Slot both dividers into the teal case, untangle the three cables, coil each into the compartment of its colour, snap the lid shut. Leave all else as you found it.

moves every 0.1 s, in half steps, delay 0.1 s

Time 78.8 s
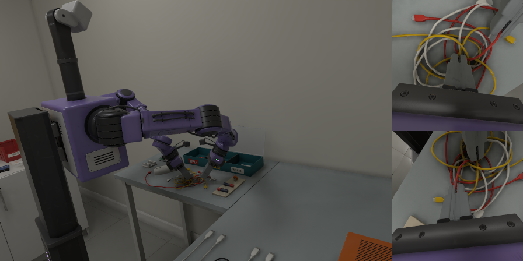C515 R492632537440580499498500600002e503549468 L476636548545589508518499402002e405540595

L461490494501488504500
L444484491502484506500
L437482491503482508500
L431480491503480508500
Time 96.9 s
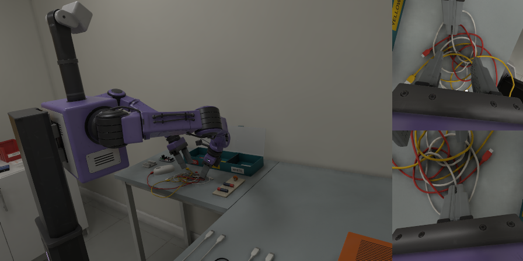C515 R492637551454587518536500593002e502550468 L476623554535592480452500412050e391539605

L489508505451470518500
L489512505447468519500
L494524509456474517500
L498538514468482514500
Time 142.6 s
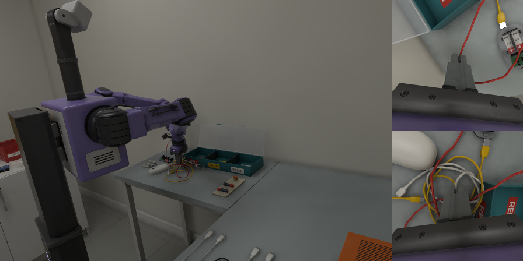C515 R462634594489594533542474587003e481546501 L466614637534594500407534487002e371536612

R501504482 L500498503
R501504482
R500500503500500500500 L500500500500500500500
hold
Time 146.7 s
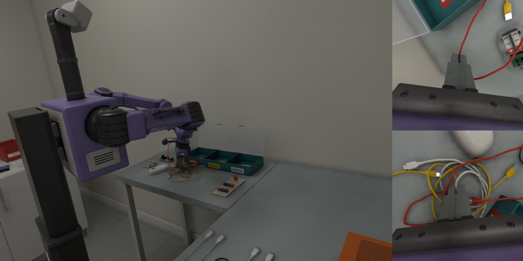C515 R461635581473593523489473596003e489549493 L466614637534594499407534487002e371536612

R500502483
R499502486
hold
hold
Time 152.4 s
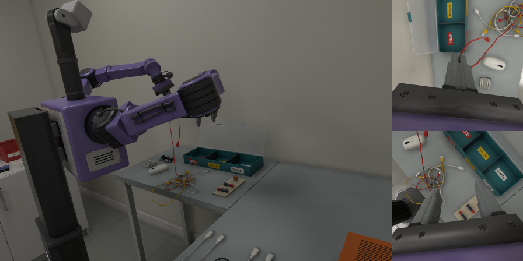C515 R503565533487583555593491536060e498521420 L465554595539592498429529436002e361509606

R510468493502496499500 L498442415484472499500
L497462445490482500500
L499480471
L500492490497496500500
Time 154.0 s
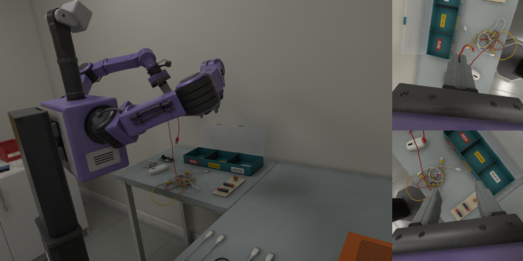C515 R506557532486582556592490538060e497520419 L465543579540591496442522422002e362503603

hold
hold
hold
hold
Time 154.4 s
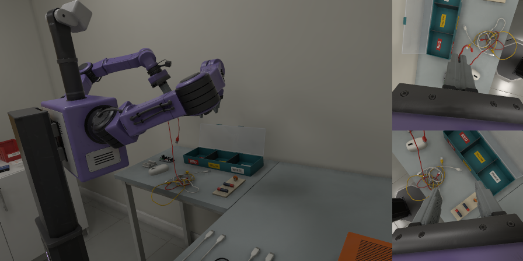C515 R506557532486582556592490538060e497520419 L465543580540591496442522422002e362503603

hold
hold
hold
hold
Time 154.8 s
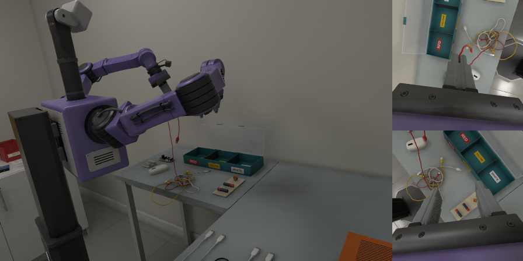C515 R506557532486582556592490538060e497520419 L465543580540591496442522422002e362503603

hold
hold
R476502508505508504484
R449504515511516509500
R416508524519528513500
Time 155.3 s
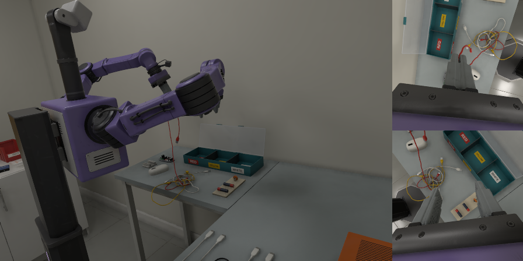C515 R505557532486582556592490538049e497520419 L465543580540591496442522422002e362503603

R391508530525536517500
R375508536529542519500
R369506541531544519500
R374502557533544515500
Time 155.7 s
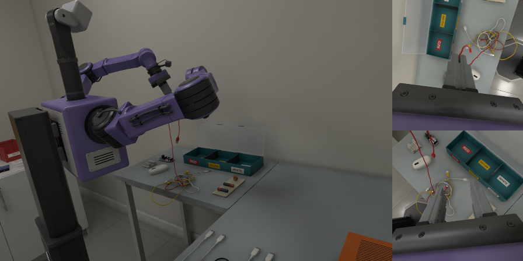C515 R491559537491574567598493520044e496522416 L465543579540591496442522422002e362503603

R381496571533544511500e516458573
R394488589534542505500
R404482602534542503500
R409476610536542499500
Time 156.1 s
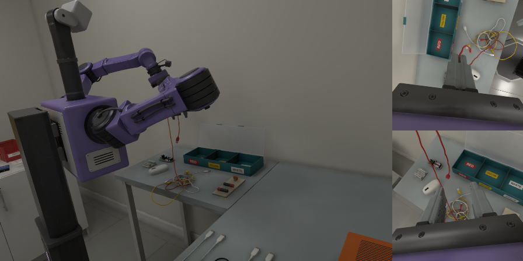C515 R473559546505562578600497496044e498516425 L465543579540591496442522422002e362503603

R413472612536542499500
R422472601533538498500
R437476583529532499500
R457484553
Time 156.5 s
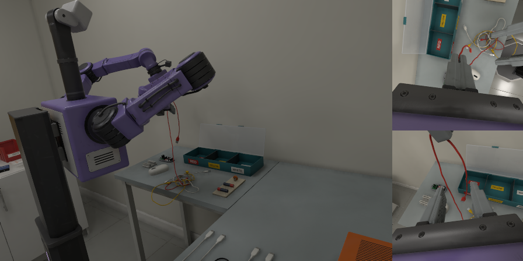C515 R460556563524548584597498474044e497507453 L465543580540591496442522422002e362503603

R477492526512512499500
hold
R500498503503502500500
hold
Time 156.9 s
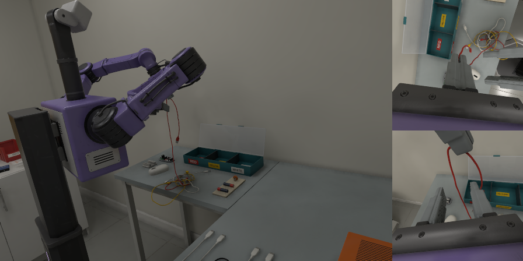C515 R455554570532541585594500465044e493504466 L465543580540591496442522422002e362503603

hold
R500500500
hold
R501502502502500499480
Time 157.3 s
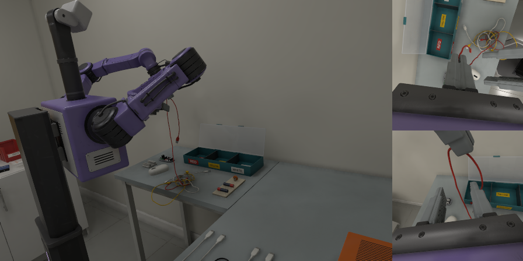C515 R455554570532541586594500465044e493504466 L465543580540591496442522422002e362503603

R506512515509494496500
R509524533518490494500
R512534548526484491500
R513536555529484492500 L500500500
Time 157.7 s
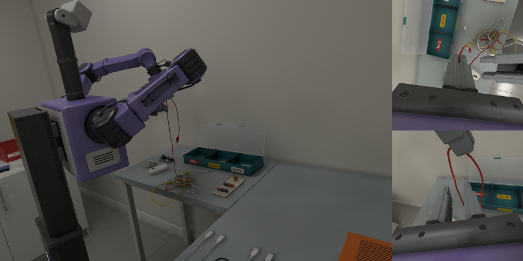C515 R456555572531537588594500467024e493506467 L465543579540591496442522422002e362503603

R514532557521486492500
R513524552
R508514539
R502506520502498499476
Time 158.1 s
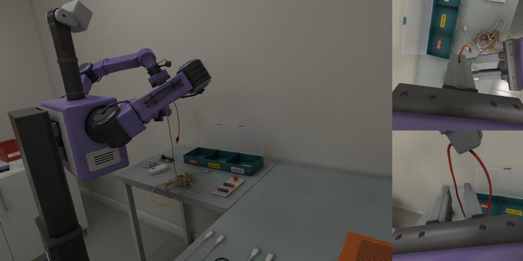C515 R458560580525525593597500474024e496514472 L465543579540591496442522422002e362503603

hold
R501500502
hold
hold
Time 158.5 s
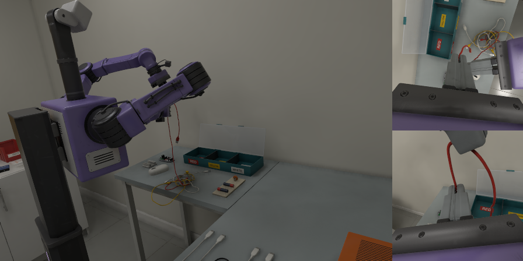C515 R458561583525524594597499475002e496515473 L465543579540591496442522422002e362503603

hold
L500500500500500500522
hold
hold
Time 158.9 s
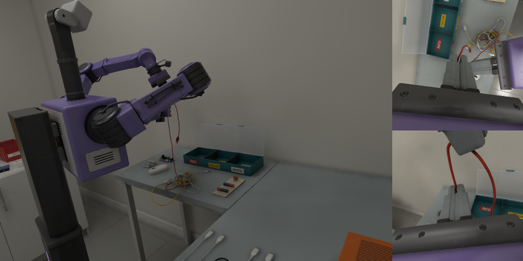C515 R458561583525524594597499475002e496515473 L465543579540591496442522422019e362503603

hold
L497498502
L485492511
R500498497498502501500 L471484521
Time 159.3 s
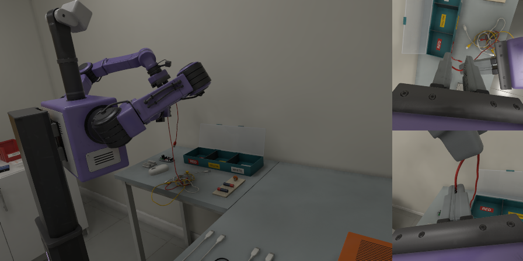C515 R458561583525524594597499475002e496515473 L465543580540591496442522422024e362503603

R508488477492512506500 L457478529
R518476453483526510500 L450474534
R528464423473538514500 L447472533
R534458401466548517500 L451474531
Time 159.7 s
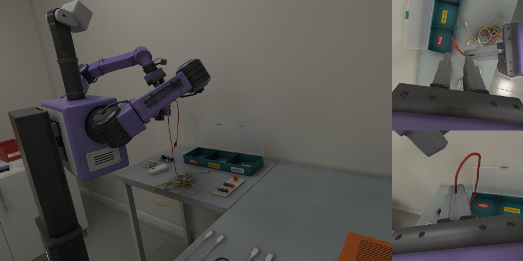C515 R460559579530530591595501468002e495513472 L459540584540591496442522422024e357504604

R539456387460554519500 L464480521
R541458383456558522500
R539464387463558527500 L492496506
R540472395471560531500
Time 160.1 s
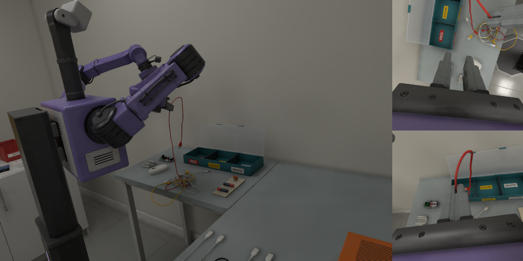C515 R466552563549550572582502443002e492502463 L453537587541591496442522422024e351505604

R540480402481560536500
R540486409485562538500 L502502499500498500526
R541492411489564540500 L503520488498492501500
R541494413491564539500 L504544472497484502500
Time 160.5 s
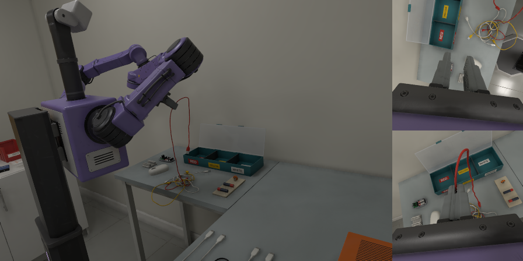C515 R472549548557566549559508420002e491498456 L453537588540591496442522421041e350505604

R543496412492566540500 L506574454494474505500
R544498414492566540500 L508598440492466506500
R545504413497566537500 L508614430489460505500
R548510413501566532500 L508620425489456505500
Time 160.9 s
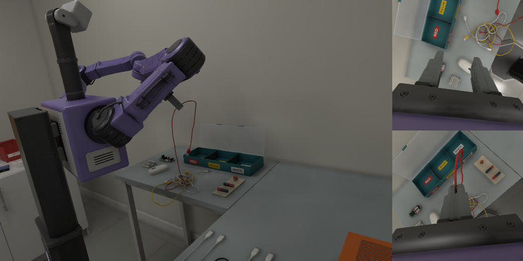C515 R479549535554580527526514405002e492498449 L454548581538592499453518413050e352506605

R554518411504570526500 L508622423489454505500
R557524409508572521500 L508622423489454505500
R562528408509572519500 L507624421489454505500
R563532410510572517500 L507624421489456505500
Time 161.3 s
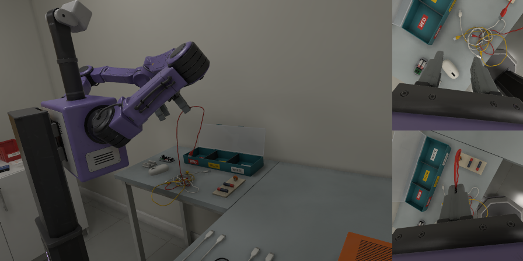C515 R487551521549587510488518402002e494502440 L456567569535594503475512404050e360506605

R563534410512572516500 L507624421489456505500
R561536411512572516500 L508624423491454504500
R556532417511566515500 L508624423491454501500
R550528429509558513500 L508622423491454501500
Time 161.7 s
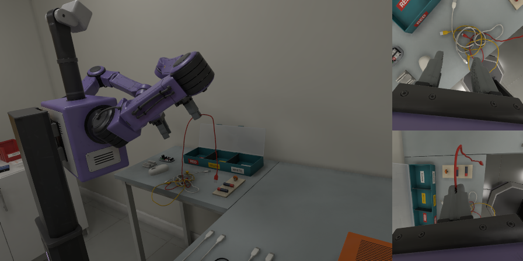C515 R497556507542591498451521416002e495508428 L457587557531595506499507400050e374508604

R534520451506540508500 L508622423491454501500
L508622423491454501500
R507504490501510502500 L506624424494454502500
R500500497500504500500 L506620426494454502500
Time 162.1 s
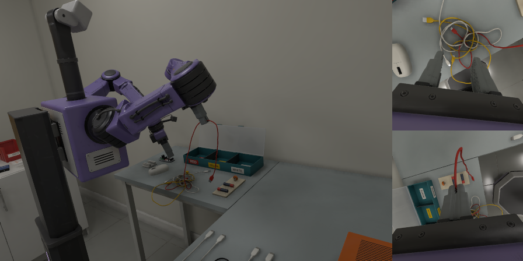C515 R502560499537593493433521429002e495513421 L458606545528595510523503403050e392515599

L506606434494460502500
L506586444494466499500
L503556463
L500530480497488500500
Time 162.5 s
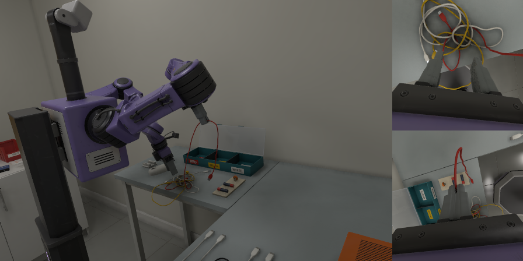C515 R502560499537593493432521430002e495514421 L459622535525596513543501410050e407526591

hold
hold
hold
hold
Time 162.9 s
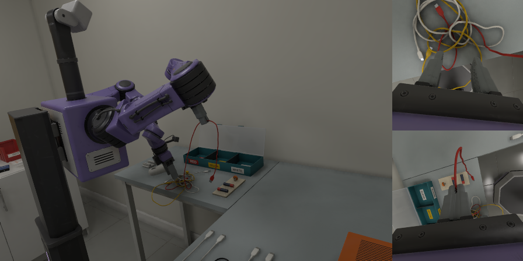C515 R502559499537593493432522429002e495514421 L459625534524596513546500411050e409529589

hold
hold
hold
hold
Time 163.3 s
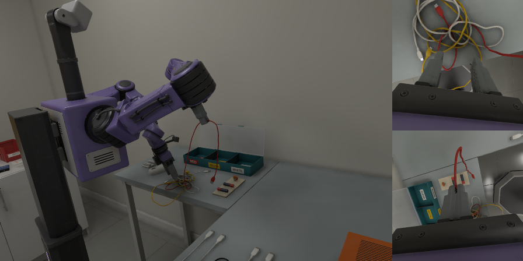C515 R502559499537593493432522429002e495514421 L459625534524596512546500411050e409529589

R500500500
hold
hold
hold
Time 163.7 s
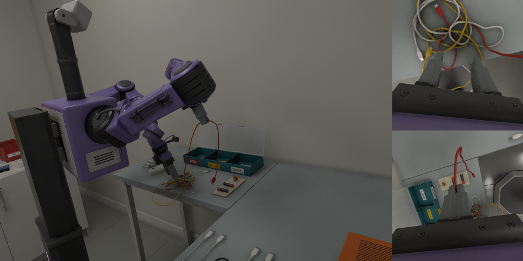C515 R502560499537593493432522429002e495514421 L459625534524596512546500411050e409529589

hold
hold
hold
hold
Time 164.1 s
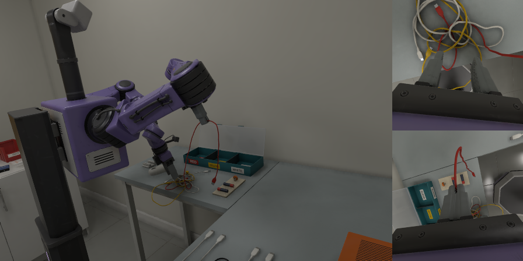C515 R502560499537593493432522429002e495514421 L459625534524596512546500411050e409529589

hold
hold
hold
hold
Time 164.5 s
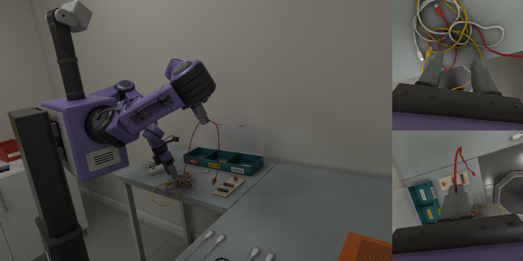C515 R502560499537593493432522429002e495514421 L459625534524596512546500411050e409529589

L497522500498504504464
L495544496496506508500
L494562495495508511500
L495566496495508511500
L499562498
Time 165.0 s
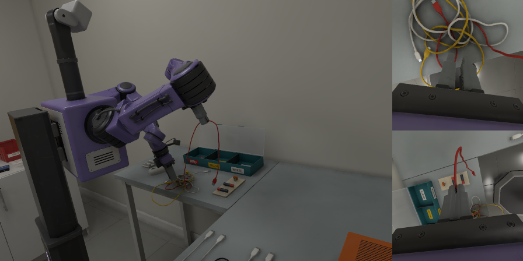C515 R502560499537593493432522429002e495514421 L459630533522597511544500410014e410533589

L499554498
L500538500
L500522500
hold
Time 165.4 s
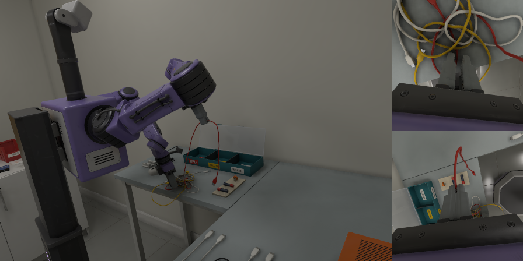C515 R502560499537593493432522429002e495514421 L459638533519598509542500409014e411538588

hold
hold
L500500500500500500486
hold
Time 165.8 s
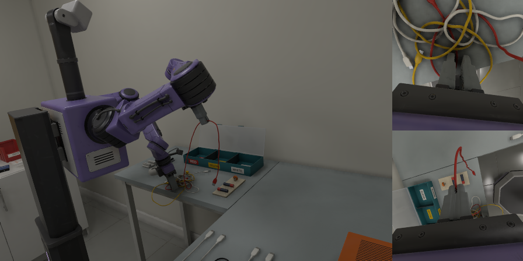C515 R502560499537593493432522429002e495514421 L459640533519598509541500409014e412539588

hold
hold
hold
hold
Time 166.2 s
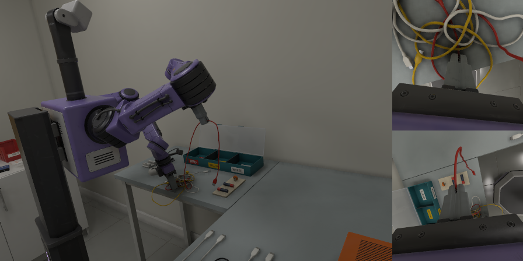C515 R502560499537593493432522429002e495514421 L459640533519598509541500409003e412539588

hold
L485494489500508500500
L468490476500516500500
L454488467502522499500
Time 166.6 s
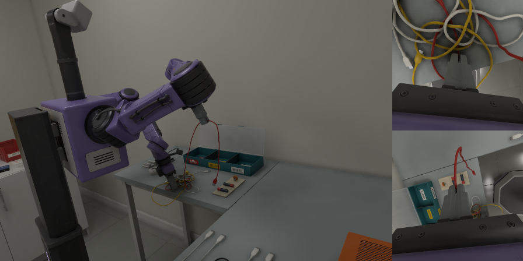C515 R502560499537593493432521429002e495514421 L458640533519598509541500409003e412539588

L447486462503526500500
R497504502 L449484463504534502500
R496510505 L454482467507546503500
R495514506 L461482474510562503500
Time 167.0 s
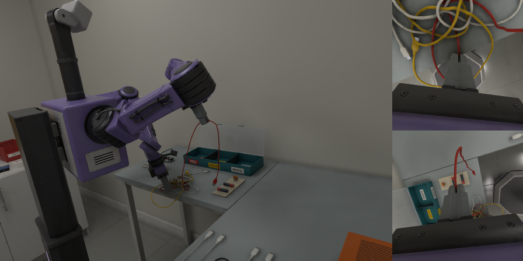C515 R502560499537593493432522429002e495514421 L451637527520598507528501404003e412536587

R493516507 L469484481512574503500
R493516507 L474482484514582505500e508450477
R493518507 L475482486514586505500
R493518507 L476482488515588504500
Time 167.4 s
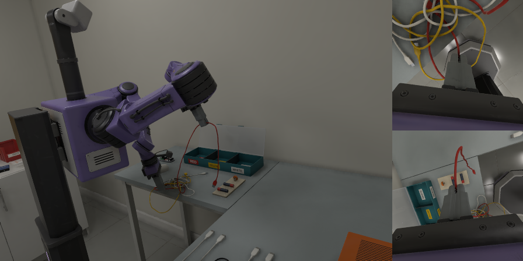C515 R501562500537593493432521430002e496514422 L446635524521598506493507401003e413531585

R495518506 L476482490515588504500
L478484494515588504500
R497506502 L479486495515588504500
L482488499517588503500
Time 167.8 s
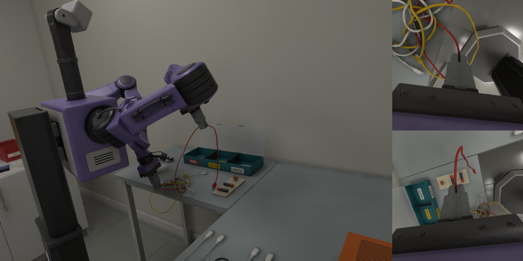C515 R500565502537593493432521429002e497514423 L442632522521598504448514416003e414523581

L484490502517588503500
L485492503517588503500
L488494504517588503500e500454466
L487496507517588503500
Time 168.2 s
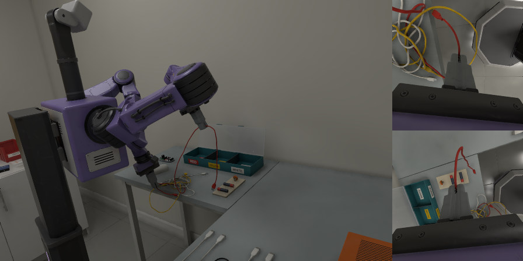C515 R500565502537593493432522429002e497515423 L440630522521598502415519450003e413516577

L489498508518588501500
L490498510518588501500
L488498511518588501500
L491500514518588501500
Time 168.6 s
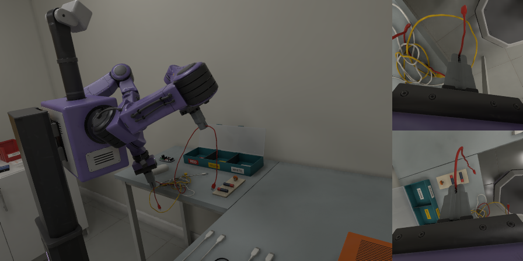C515 R500565502537593493432521429002e497514423 L438630523521598501402521496003e413509572

L491502514518588501500
L492504516518586501500
L492504516518580501500e498482477
L494502512513558501500e497492492
